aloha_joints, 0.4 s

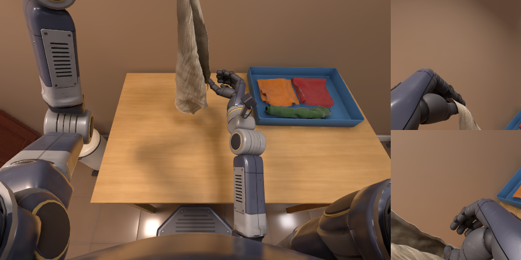R joints 62 -22 -69 118 2 -24 64, 516 -64 1129, 71 70 -9, 70 -71 0, 28, tips 15 26 124, 21 68 125, 4 69 125, -12 69 121, -28 71 109. L joints 20 65 -25 103 61 -70 18, 534 21 1367, 33 -67 -66, -66 34 -67, 0, tips 14 -48 124, 22 -52 126, 4 -49 125, -13 -47 121, -28 -49 110. Torso joints 677. Base. Head 0 60. Camera 100 0 1521, 50 0 -87, 0 -100 0
[0.357, 1.127, -0.437, 1.794, 1.057, -1.230, 0.316, 0.00, 0.014, -0.048, 0.124, 0.022, -0.052, 0.126, 0.004, -0.049, 0.125, -0.013, -0.047, 0.121, -0.028, -0.049, 0.110, 1.081, -0.388, -1.199, 2.055, 0.032, -0.413, 1.124, 0.29, 0.015, 0.026, 0.124, 0.021, 0.068, 0.125, 0.004, 0.069, 0.125, -0.012, 0.069, 0.121, -0.028, 0.071, 0.109, 0.677, 0.000, 0.000, 0.000, 0.000, 1.045]

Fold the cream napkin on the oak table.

[0.357, 1.127, -0.437, 1.794, 1.057, -1.230, 0.316, 0.00, 0.019, -0.076, 0.110, 0.019, -0.031, 0.117, 0.005, -0.041, 0.121, -0.013, -0.047, 0.121, -0.028, -0.050, 0.110, 1.261, -0.566, -1.366, 1.988, -0.160, -0.339, 1.114, 0.29, 0.015, 0.026, 0.124, 0.021, 0.068, 0.125, 0.004, 0.068, 0.125, -0.012, 0.069, 0.121, -0.028, 0.071, 0.109, 0.677, 0.000, 0.000, 0.000, -0.001, 1.045]
